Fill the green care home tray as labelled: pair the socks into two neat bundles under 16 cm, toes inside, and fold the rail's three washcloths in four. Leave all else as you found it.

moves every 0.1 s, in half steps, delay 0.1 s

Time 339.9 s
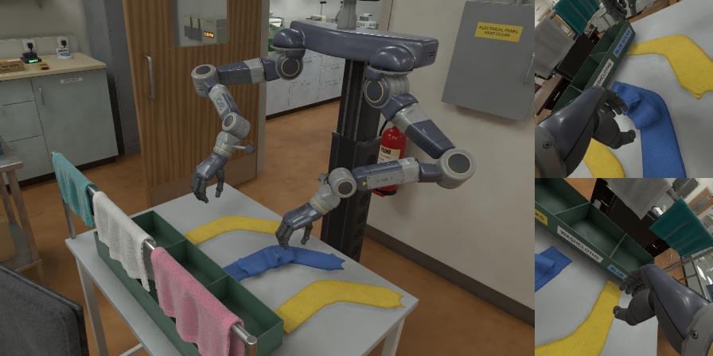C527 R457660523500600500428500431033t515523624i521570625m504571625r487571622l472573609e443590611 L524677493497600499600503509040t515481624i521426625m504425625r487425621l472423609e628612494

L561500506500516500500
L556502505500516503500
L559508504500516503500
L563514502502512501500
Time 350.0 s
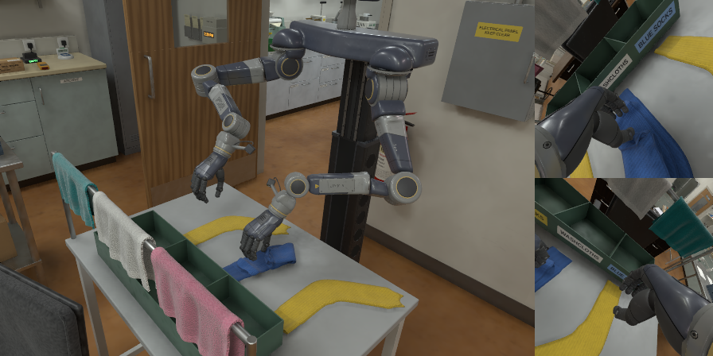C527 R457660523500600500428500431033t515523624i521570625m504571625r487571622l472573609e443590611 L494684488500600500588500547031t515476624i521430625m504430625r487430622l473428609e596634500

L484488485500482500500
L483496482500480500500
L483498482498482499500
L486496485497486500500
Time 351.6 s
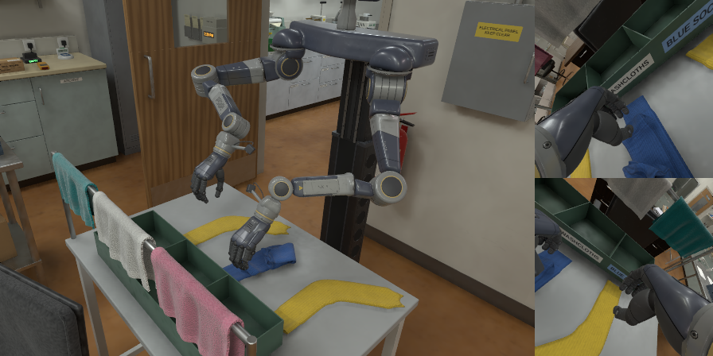C527 R457660523500600500428500431033t515523624i521570625m504571625r487571622l472573609e443590611 L486687479500600500577500564022t515471624i521434625m504434625r487434622l472432609e585633498

L502520501t500496500i500502500m500502500
L502510501t499503501i500499500m500500501
Lm500499500
Lm500499500
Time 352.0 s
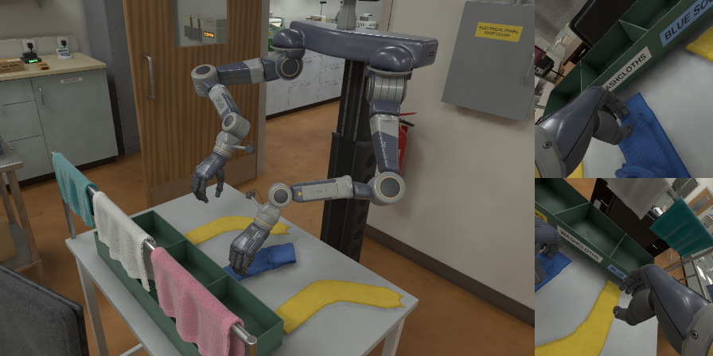C527 R457660523500600500428500431033t515523624i521570625m504571625r487571622l472573609e443590611 L485691479500600500577500564018t515469624i521436625m504436625r487434622l472432609e585634499

Lt500501500
hold
Lt500495500i500504500m500505500r500505500l500504500
hold
L503500502i500504500m500505500r500505500l500504500
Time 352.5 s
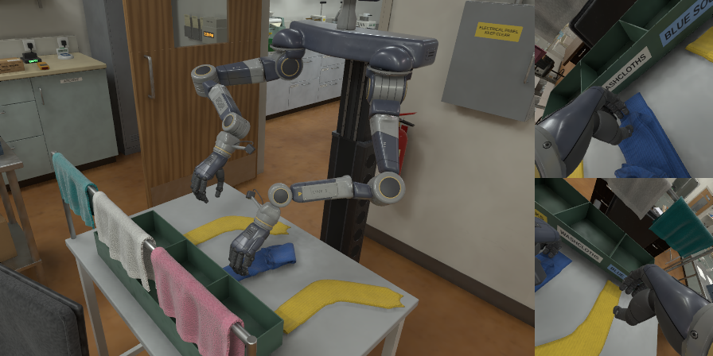C527 R457660523500600500428500431033t515523624i521570625m504571625r487571622l472573609e443590611 L485691479500600500577500564018t515469624i521436625m504437625r487437622l472434609e585634499

L505500504t500496500i500504500m500505500r500505500l500504500
Lt500496500i500504500m500505500r500505500l500504500
L503498502t500496500i500504500m500505500r500505500l500504500
L505498504t500496500i500504500m500505500r500506500l500504500
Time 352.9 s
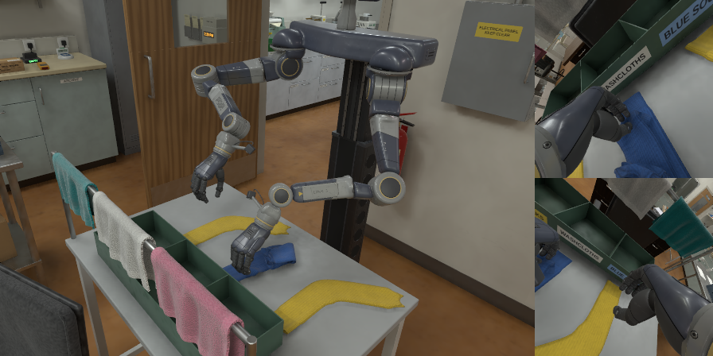C527 R457660523500600500428500431033t515523624i521570625m504571625r487571622l472573609e443590611 L486691479500600500577500564007t515465624i521441625m504443625r487443622l472439609e585635500

Lt500496500i500504500m500505500r500506500l500504500
L502500504t500495500i500504500m500506500r500506500l500504500
Lt500495500i500505500m500506500r500505500l500504500
Lt500494500i500505500l500505500
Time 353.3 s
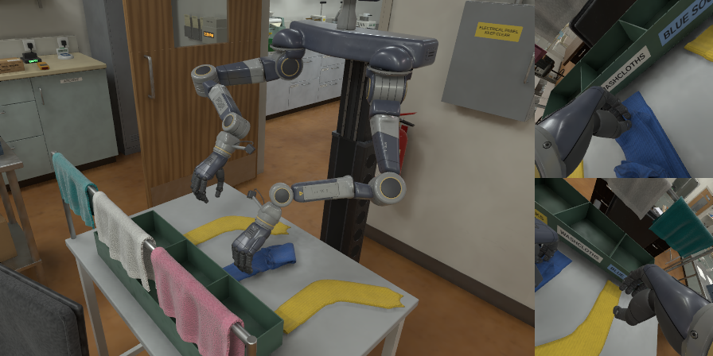C527 R457660523500600500428500431033t515523624i521570625m504571625r487571622l472573609e443590611 L486691479500600500577500564000t515460625i521446625m504449626r487450622l472444609e586635500

L502498501t500493499i500506499l500505500
Lt500493499l501505500
Lt501489496i500505498m501506497
Lt502481492i499509496m501508496
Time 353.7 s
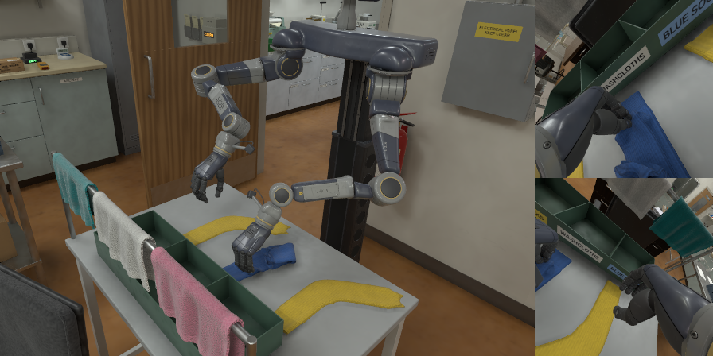C527 R457660523500600500428500431033t515523624i521570625m504571625r487571622l472573609e443590611 L486691479500600500577500564000t515459626i521449626m503450627r487453622l472450609e586635500

L502496501t502475489i499512495m501510495
L503490502
L505480504i498512495
L507472508
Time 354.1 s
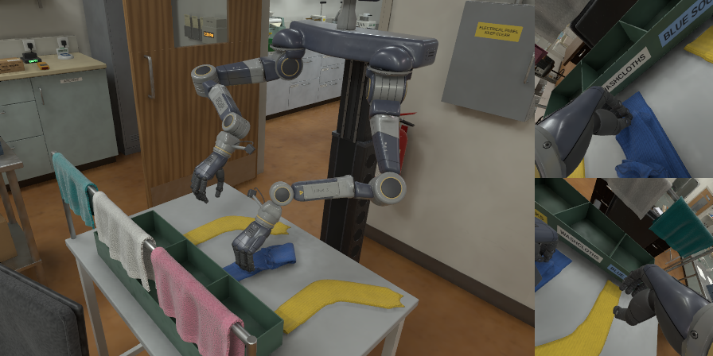C527 R457660523500600500428500431033t515523624i521570625m504571625r487571622l472573609e443590611 L486690480500600500577500564000t516455624i523449626m503452626r487453622l473451609e586635500

L512468511e508494493
L516470515
L521472518
L526476525
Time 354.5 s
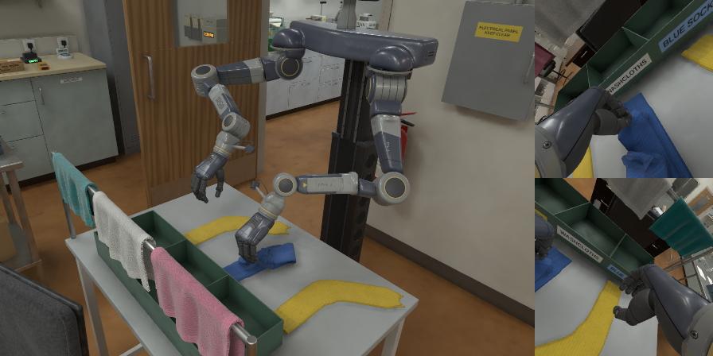C527 R457660523500600500428500431033t515523624i521570625m504571625r487571622l472573609e443590611 L489683482500600500577500564000t516455624i522449626m503452626r487453622l473451609e588634500

L528482529
L528488529
L531494528
L531500528e526508519
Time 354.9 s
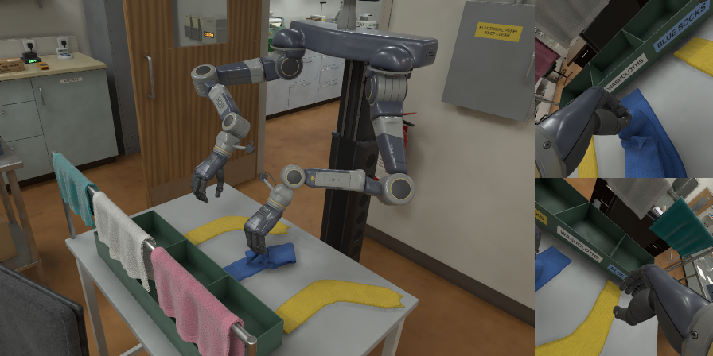C527 R457660523500600500428500431033t515523624i521570625m504571625r487571622l472573609e443590611 L495680488500600500577500564000t516455624i522449626m503452626r487453622l473451609e594637504

L531504528e526508519
L530506527e524508521
L526510525
L523514522
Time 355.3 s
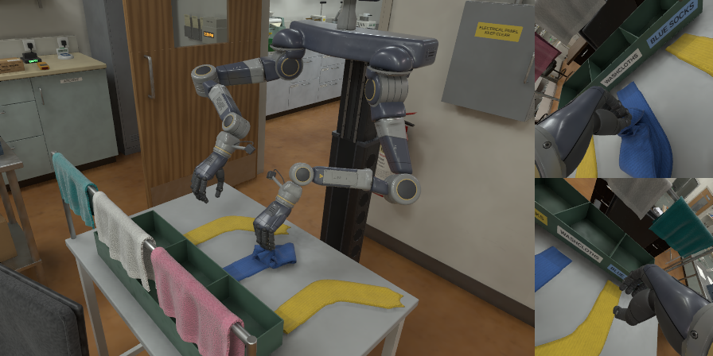C527 R457660523500600500428500431033t515523624i521570625m504571625r487571622l472573609e443590611 L501681493500600500577500564000t516455624i522449626m503452626r487453622l473451609e600639509

L515512516
L510508510
L506504505
L503502502
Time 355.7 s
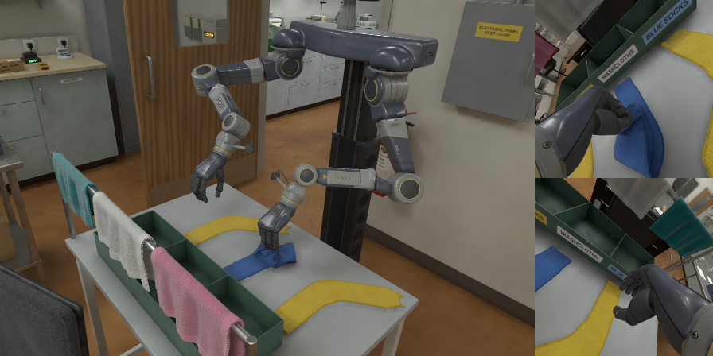C527 R457660523500600500428500431033t515523624i521570625m504571625r487571622l472573609e443590611 L504684496500600500577500564000t516455624i522449626m503452626r487453622l473451609e603640512

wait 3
Lt502480491i498512495m502506496
L502498501t501490495i499505497m501500497r500495500l499494501
Lt500506499i499494500m500488500r500489500l499490501
Lt499515500i500488500m500487500r500486501l500485500
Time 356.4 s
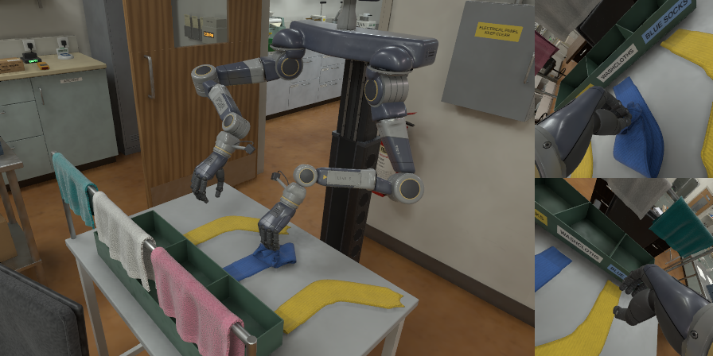C527 R457660523500600500428500431033t515523624i521570625m504571625r487571622l472573609e443590611 L504684496500600500577500564000t516455624i522447626m504451626r487452622l473450609e603640512

L502498501t498517501i500489500m500486500r501491499l500489500
Lt499511501i500493499r500492500l500492499
Lm500497500
Li499500500r500497500
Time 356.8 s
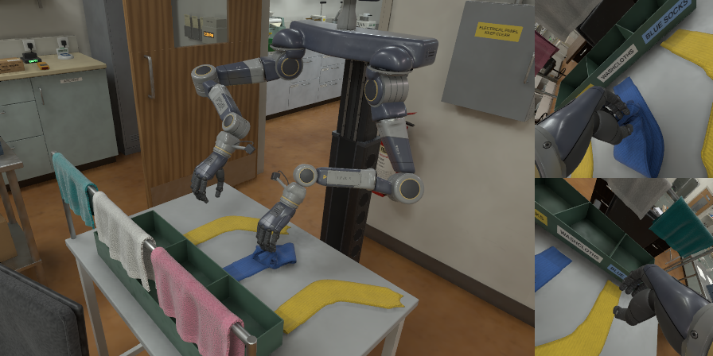C527 R457660523500600500428500431033t515523624i521570625m504571625r487571622l472573609e443590611 L504684496500600500577500564020t515470624i522436626m504436625r488438621l472435609e603640512

hold
L502498501t500499500
L502496501t500499500
hold
hold
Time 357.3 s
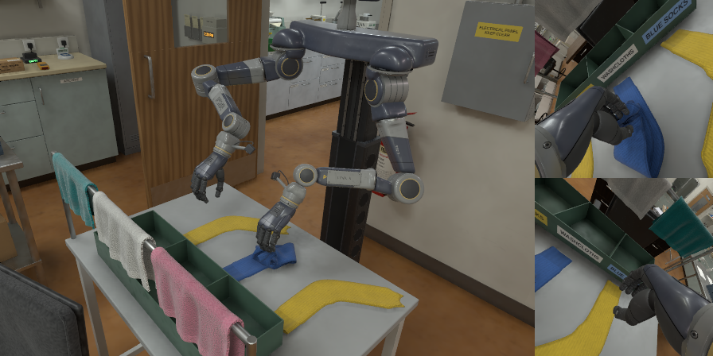C527 R457660523500600500428500431033t515523624i521570625m504571625r487571622l472573609e443590611 L504683496500600500577500564020t515471624i521436626m504435626r488435621l472433609e603640512

hold
L499482502
L495470496
L490478493504500495500
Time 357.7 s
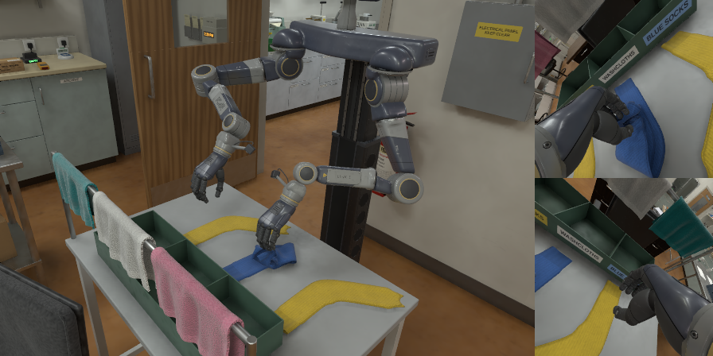C527 R457660523500600500428500431033t515523624i521570625m504571625r487571622l472573609e443590611 L504681496500600500577500564020t515471624i521436626m504435626r488435621l472433609e603640512

L487492488508500489500
L481498486511500486500
L478500483511500486500
L480502483508500489500
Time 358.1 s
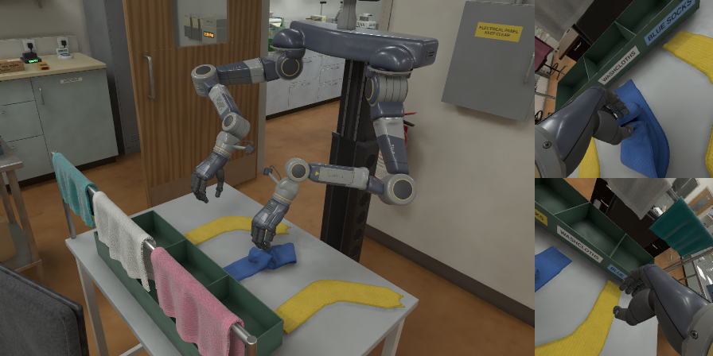C527 R457660523500600500428500431033t515523624i521570625m504571625r487571622l472573609e443590611 L500679493508599506577490563020t515471624i521436626m504435626r488435621l472433609e596638507

L485502486508500493500
L492500494505500496500
hold
hold
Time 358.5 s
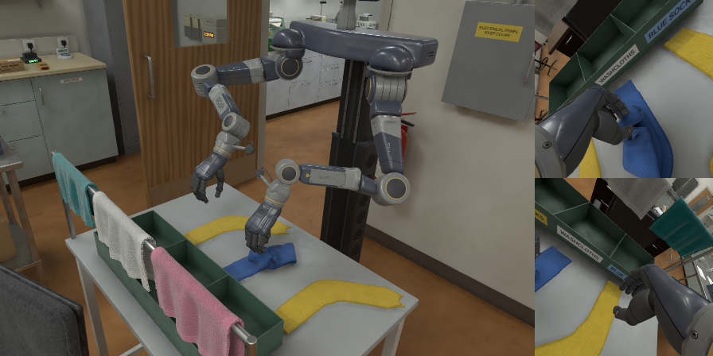C527 R457660523500600500428500431033t515523624i521570625m504571625r487571622l472573609e443590611 L497680491514598511576482563020t515471624i521436626m504435626r488435621l472433609e589635501

hold
hold
hold
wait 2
L495502494498500503500
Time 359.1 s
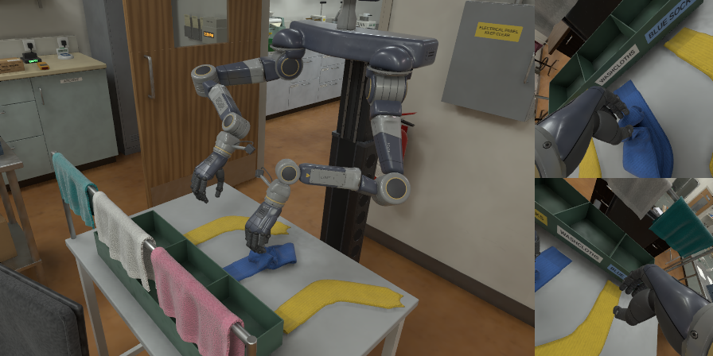C527 R457660523500600500428500431033t515523624i521570625m504571625r487571622l472573609e443590611 L497680491513598511576483563020t515471624i521436626m504435626r488435621l472433609e589635501

L488506486492500507500
L484512481490500510500
L483520480490500513500
L489530484490500513500
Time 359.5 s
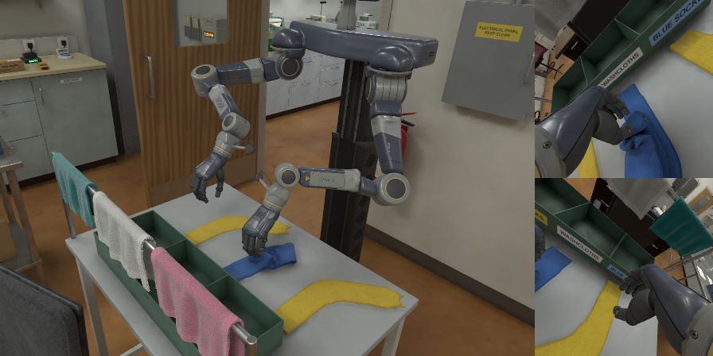C527 R457660523500600500428500431033t515523624i521570625m504571625r487571622l472573609e443590611 L494682487508599506577490563020t515471624i521436626m504435626r488435621l472433609e589636502

L495534494492500511500
L498532499494500508500
L500528500495500506500
L502518501
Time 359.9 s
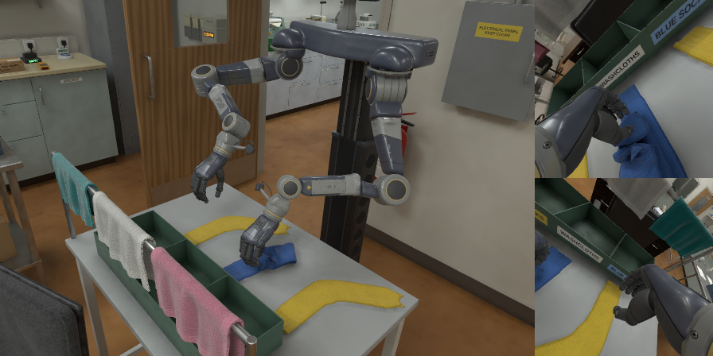C527 R457660523500600500428500431033t515523624i521570625m504571625r487571622l472573609e443590611 L492689485501600501577499564020t515471624i521436626m504435626r488435621l472433609e591639506

hold
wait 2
Lt500497500i500504500m500504500r500503500l501503500
Lt500495500i500506500m500506500r500505500l501505500
Li500506500m500506500
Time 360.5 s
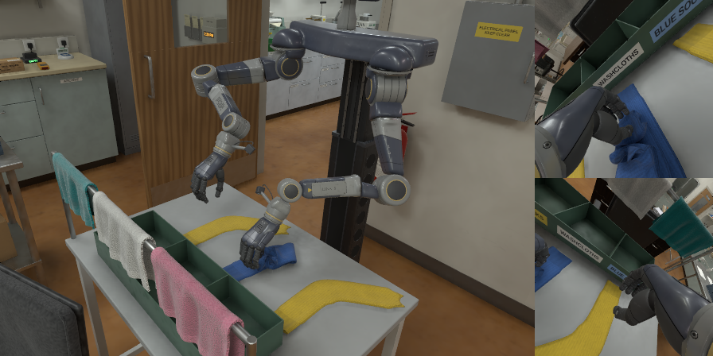C527 R457660523500600500428500431033t515523624i521570625m504571625r487571622l472573609e443590611 L492691485500600500577500564019t515470624i521437626m504436626r488436621l472434609e592639508

Lt500496500i500506500m500506500r500505500l500504500
Lt500496500i500506500m500506500r500505500l500504500
Lt500496500i500506500m500506500r500505500l500504500
Lt500496500i500507499m500506499r500505500l500504500
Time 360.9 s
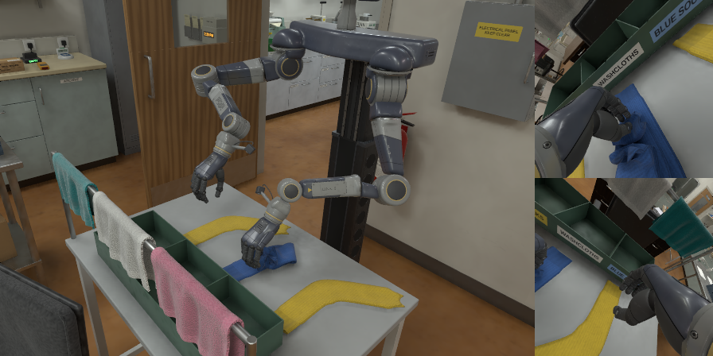C527 R457660523500600500428500431033t515523624i521570625m504571625r487571622l472573609e443590611 L492691485500600500577500564004t515464624i521445626m504445626r488443622l473441609e592639508

Lt500496500i500507498m500506499r500505500l500504500
Lt500495500m500506500r500505500l500504500
Lt500494500m500504500r500505500l500504500
Lt500493499r500504500l500504500
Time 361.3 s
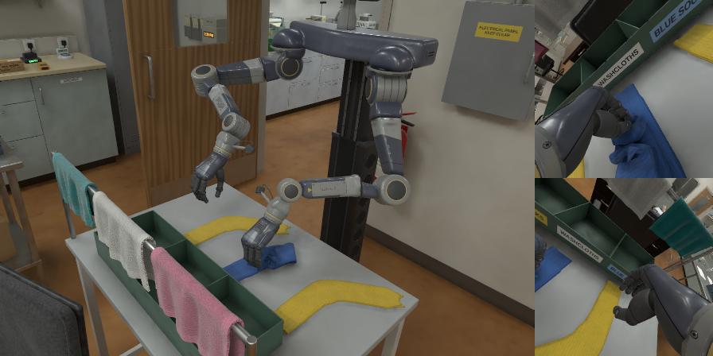C527 R457660523500600500428500431033t515523624i521570625m504571625r487571622l472573609e443590611 L492691485500600500577500564000t515462625i521451625m504451626r488449622l472446609e592639508

Lt500491499r500503500l500504500
Lt501490496m501505497l500504500
Lt502482492i499507497m501507496
Lt502473489i498513495m501509495
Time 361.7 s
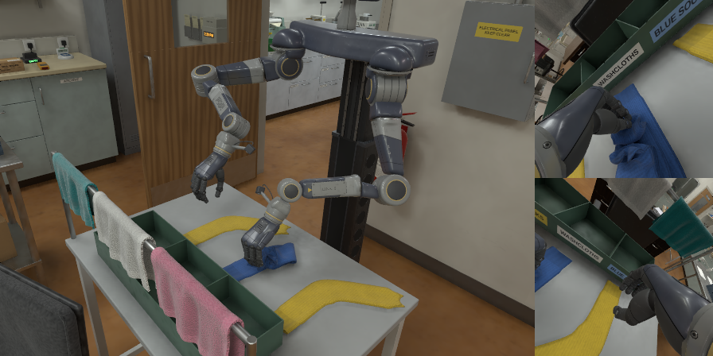C527 R457660523500600500428500431033t515523624i521570625m504571625r487571622l472573609e443590611 L492691485500600500577500564000t515460626i521450625m503450627r488453622l472450609e592639508

L503498502t502474490
Le499496494
L503500502i501514494
L503500502
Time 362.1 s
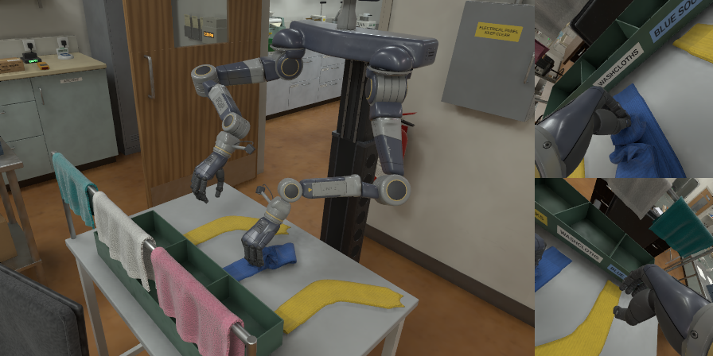C527 R457660523500600500428500431033t515523624i521570625m504571625r487571622l472573609e443590611 L493690486500600500577500564000t515458625i518449626m503451626r488453622l472451609e592639508

hold
L503498502
hold
hold
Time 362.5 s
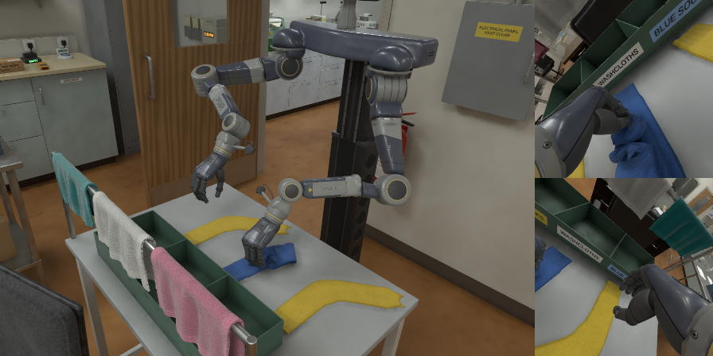C527 R457660523500600500428500431033t515523624i521570625m504571625r487571622l472573609e443590611 L493691486500600500577500564000t515456625i522449626m503451626r488453622l472451609e593639508

L500494503
L500490503
L503480502
L505472504
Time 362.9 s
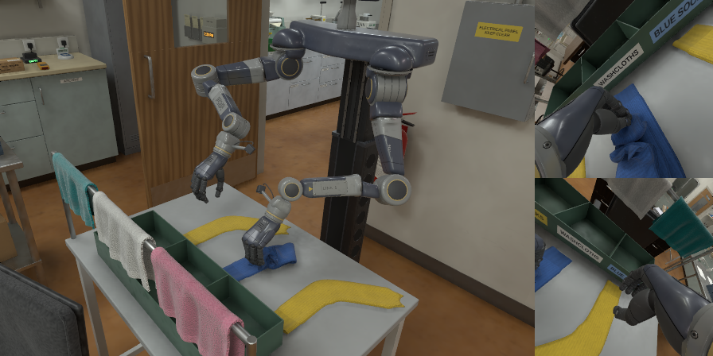C527 R457660523500600500428500431033t515523624i521570625m504571625r487571622l472573609e443590611 L493690486500600500577500564000t516456625i522449626m503451626r488453622l472451609e593639508

L506468505
L510466507
L516466515e510498497
L522470521
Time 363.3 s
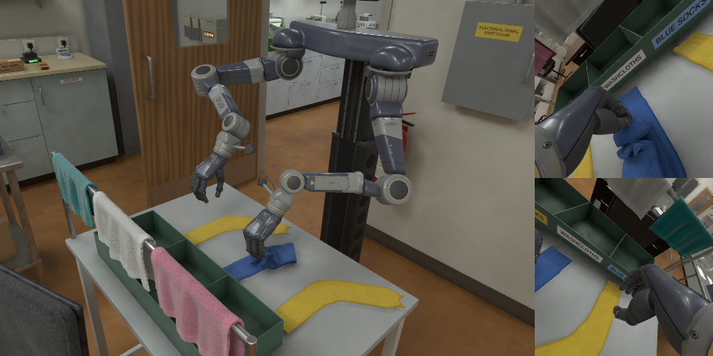C527 R457660523500600500428500431033t515523624i521570625m504571625r487571622l472573609e443590611 L494683487500600500577500564000t516456625i522449626m503451626r488453622l472451609e593639507

L526478525
L528486526
L530494527
L531502528
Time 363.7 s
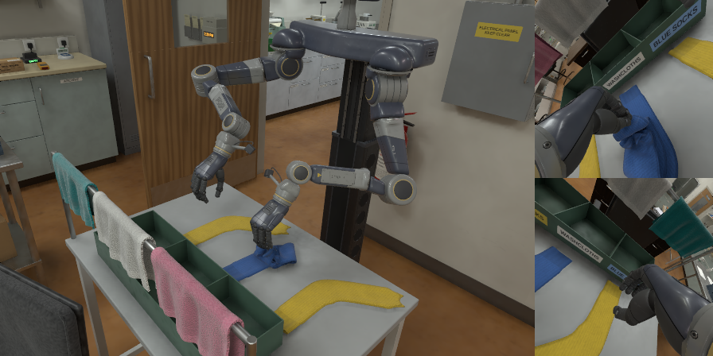C527 R457660523500600500428500431033t515523624i521570625m504571625r487571622l472573609e443590611 L499678492500600500577500564000t516456625i522449626m503451626r488453622l472451609e598640511

L532506527e527504520
L531508526e529498512
L528514523
L524518521
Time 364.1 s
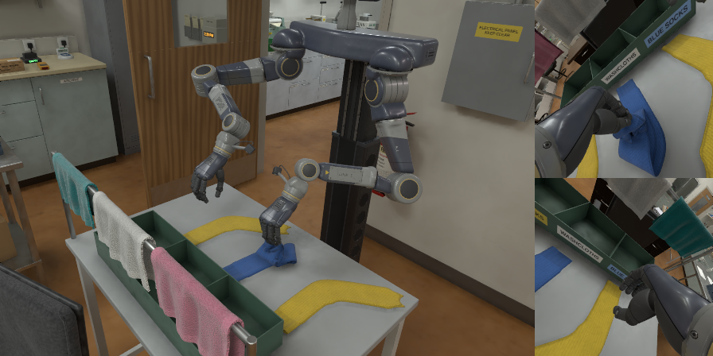C527 R457660523500600500428500431033t515523624i521570625m504571625r487571622l472573609e443590611 L506679497500600500577500564000t516456625i522449626m503451626r488453622l472451609e604641516

L522522517
L518522513
L511516508
L508510506
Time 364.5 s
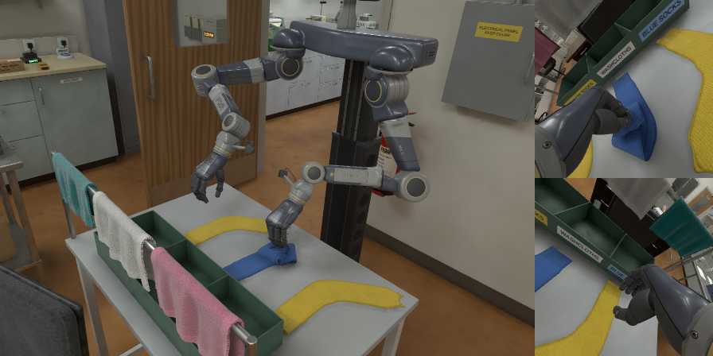C527 R457660523500600500428500431033t515523624i521570625m504571625r487571622l472573609e443590611 L510684501500600500577500564000t516456625i522449626m503451626r488453622l472451609e609640516

hold
hold
hold
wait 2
L500500500498500503500
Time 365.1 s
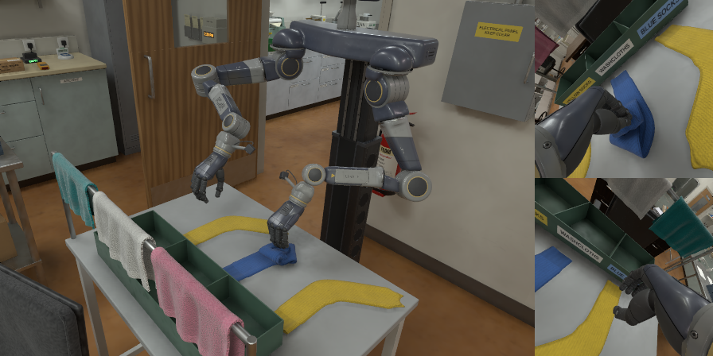C527 R457660523500600500428500431033t515523624i521570625m504571625r487571622l472573609e443590611 L511685501500600500577500564000t516456625i522449626m503451626r488453622l472451609e610639516

L498500499496500505500t501486494i498508497m501503497r499495500l499495501
L497498498495500504500t500504499i499494500m501490500r499486501l498488501
L497498498495500504500t499518500i500489499m501486500r500484500l499482501
L497498500496500505500t499521500i499484499m501481500r500483500l501483500
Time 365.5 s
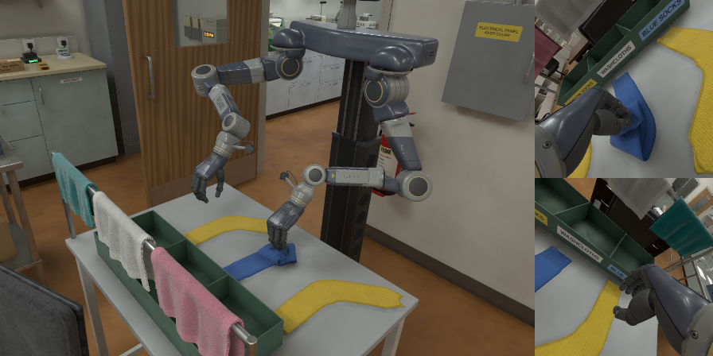C527 R457660523500600500428500431033t515523624i521570625m504571625r487571622l472573609e443590611 L510685501497600497577504564000t515457624i522446626m504446626r487444622l471443610e611639516

L498498499496500505500m500487499r501489499
L497498498496500505500t500507500m500494499l501494499
L498498496496500505500
L498498499496500505500
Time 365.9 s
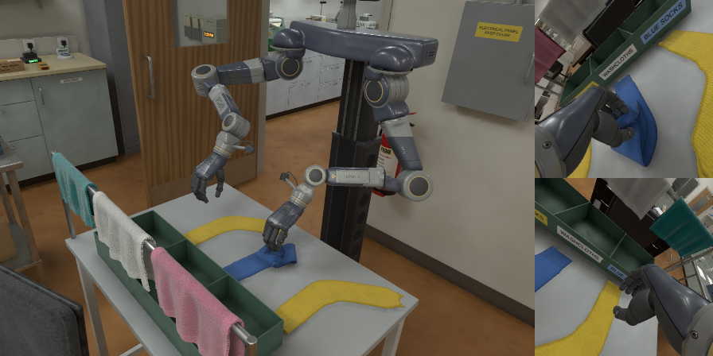C527 R457660523500600500428500431033t515523624i521570625m504571625r487571622l472573609e443590611 L509685500494600495577508563030t515476624i521431625m504431625r488430621l472429609e612639516

L498498499495500506500t500499500
L497498498495500506500
L498500499496500505500
hold
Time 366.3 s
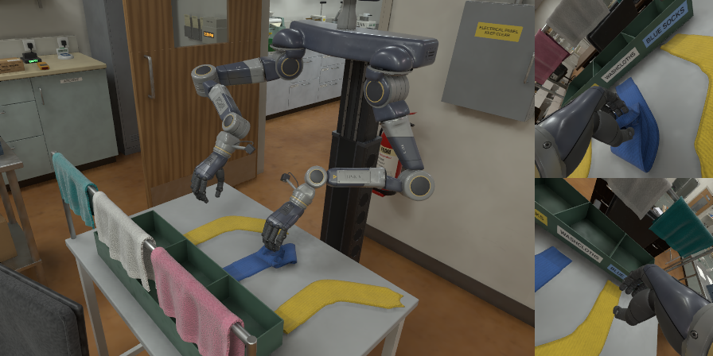C527 R457660523500600500428500431033t515523624i521570625m504571625r487571622l472573609e443590611 L508685499490599491577513563030t515476625i521431625m504431625r488430621l472428609e613638516

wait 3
L500498500
L500498500501500498500
L502500501502500497500
L502500501504500495500
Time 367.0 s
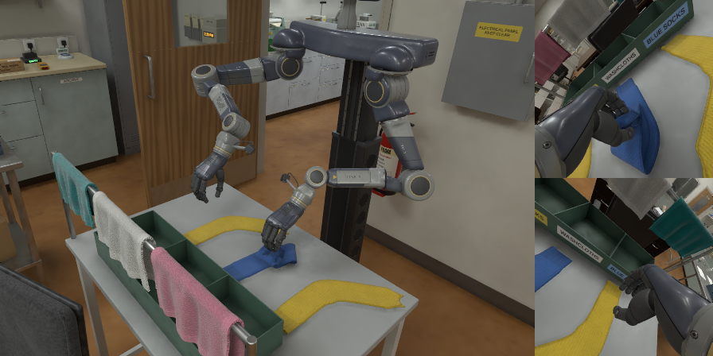C527 R457660523500600500428500431033t515523624i521570625m504571625r487571622l472573609e443590611 L508685499490599492576513563030t515475625i521431625m504431625r488430621l472428609e612639516

L502500501504500495500
L500500500505500494500
L500500500506500492500
L499500502506500492500
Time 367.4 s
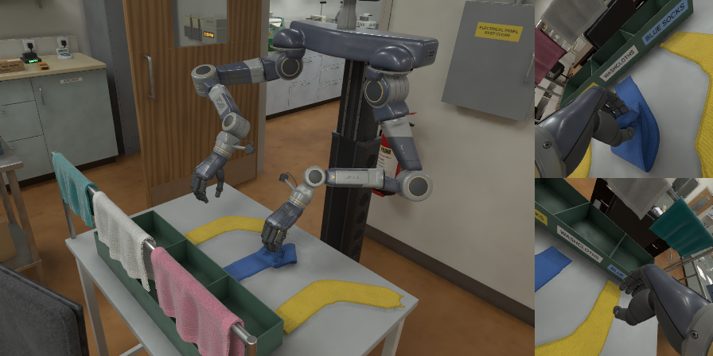C527 R457660523500600500428500431033t515523624i521570625m504571625r487571622l472573609e443590611 L508685499495600495577507563030t515475625i521431625m504431625r488430621l472428609e610640516

L502500501506498492500
L502500501506500492500
L502500501506500492500
L502500501506500492500
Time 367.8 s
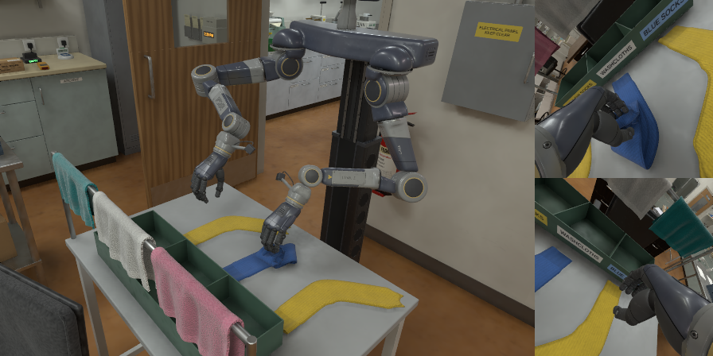C527 R457660523500600500428500431033t515523624i521570625m504571625r487571622l472573609e443590611 L508685499500600499577500564030t515475625i521431625m504431625r488430621l472428609e607640516

L502502501508500493500
L502502501508500493500
L503500502506500492500
L507500508506500492500
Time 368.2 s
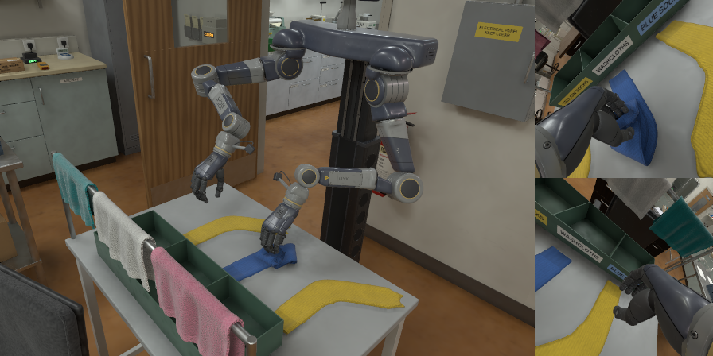C527 R457660523500600500428500431033t515523624i521570625m504571625r487571622l472573609e443590611 L508686499507600506577491564030t515475625i521431625m504431625r488430621l472428609e603641516

L513502512506500492500
L521502518507500490500
L526502522506500492500
L526502522505500494500
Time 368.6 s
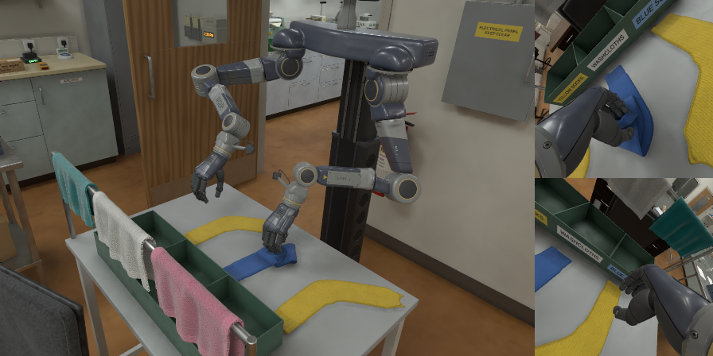C527 R457660523500600500428500431033t515523624i521570625m504571625r487571622l472573609e443590611 L511686502513599511576483563030t515475625i521431625m504431625r488430621l472428609e604641516

L527502520504500495500
L529502522502500497500
L528502523
L528502523
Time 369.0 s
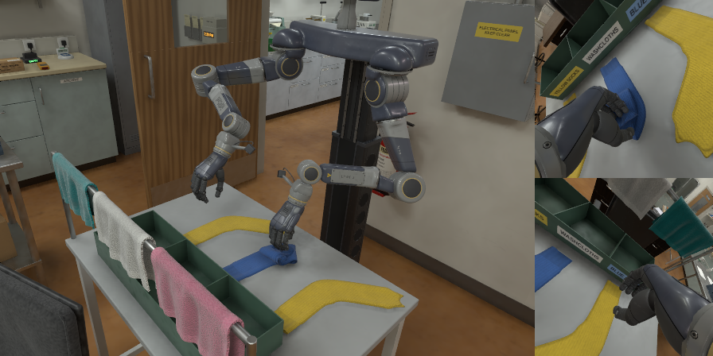C527 R457660523500600500428500431033t515523624i521570625m504571625r487571622l472573609e443590611 L516687506516598513575480563030t515475625i521431625m504431625r488430621l472428609e607641516

L528502523
L524500521
L521500518
L516498515
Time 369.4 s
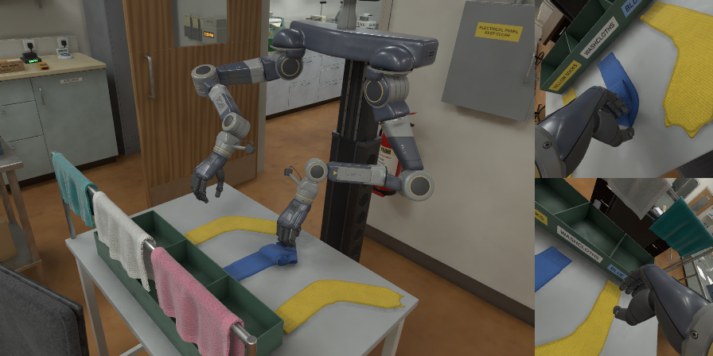C527 R457660523500600500428500431033t515523624i521570625m504571625r487571622l472573609e443590611 L522687511516598513575480563030t515475625i521431625m504431625r488430621l472428609e612638515

L512494511
L510486507
L508480506
L505476506e501502506
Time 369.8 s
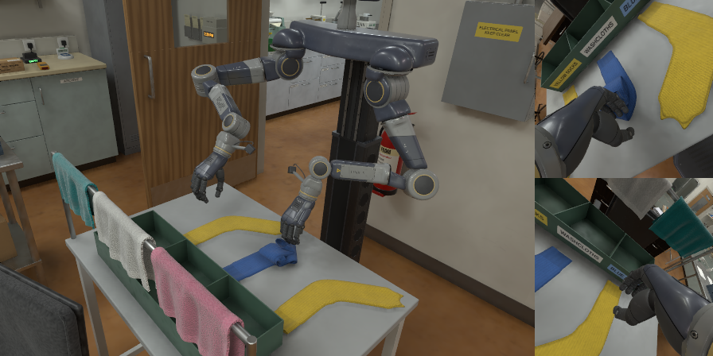C527 R457660523500600500428500431033t515523624i521570625m504571625r487571622l472573609e443590611 L525686513516598513575479563030t515475625i521431625m504431625r488430621l472428609e615636514

L504476505e500504507
L502480504e498504503
L503484502e497504500
L502488501
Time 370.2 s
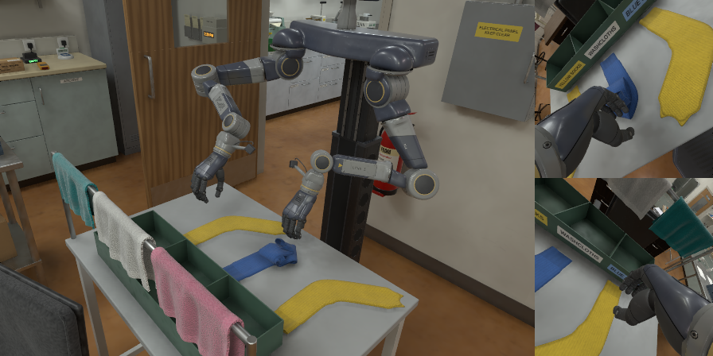C527 R457660523500600500428500431033t515523624i521570625m504571625r487571622l472573609e443590611 L525681514516598513575479563030t515475625i521431625m504431625r488430621l472428609e615637514

hold
L500498503
hold
hold
hold
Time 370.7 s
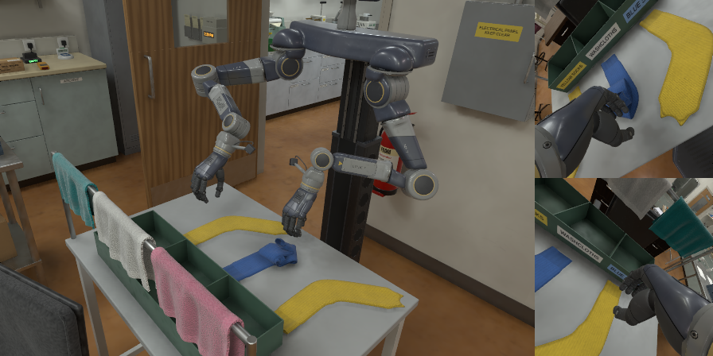C527 R457660523500600500428500431033t515523624i521570625m504571625r487571622l472573609e443590611 L525680514516598513575479563030t515475625i521431625m504431625r488430621l472428609e614637514

R504500498t500505500i500496500m500496500r500495500l500495500 L503496500t500505500i500495500m500495500r500495500l501495500
R506502492 L504492498499502502500
R512504481i500496500m500496500 L508488496499504502500
R516506469499502502500t500503499i500499500m501500500 L509482494498506503500l500499500
R521510458t501509498i500496499m500498500 L513474490498506506500
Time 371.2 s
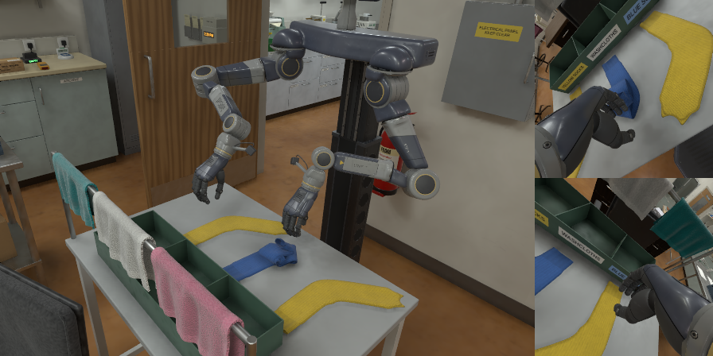C527 R458660521500600500428500431024t515528624i521567625m504567625r487566622l472568609e443590609 L526678514516598512576480562039t515480625i521426625m504426625r488426621l473423609e615636514

R527512450499502502500t500502499i500499500m500500501 L515470486498508506500
R530514447499504502500t500507498i500497499m500498499 L520468483496510505500
R529516444t499495501i500502501m500501500 L523468480495510506500
R526518445498502503500i500501501m500499500 L524470478495510506500
